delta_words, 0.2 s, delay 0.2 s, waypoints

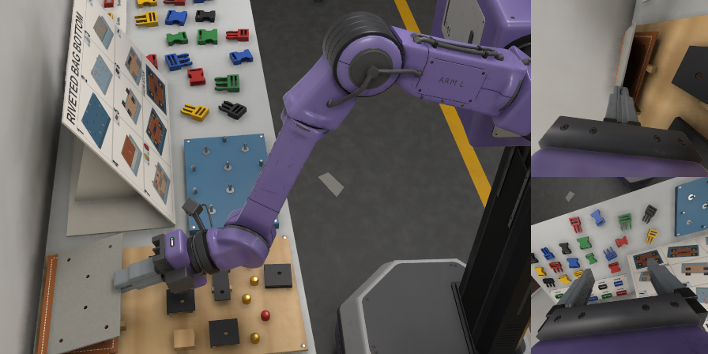R -141 744 1304, 0 100 0, 4 0 -100, 94. L -215 933 695, -93 36 -11, 36 93 4, 2. Base. Camera 1848, 1 71 70, 100 -1 0

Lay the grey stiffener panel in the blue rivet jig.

R right 0 L right 5 up 10 tipaway 0 close 2 B499500500
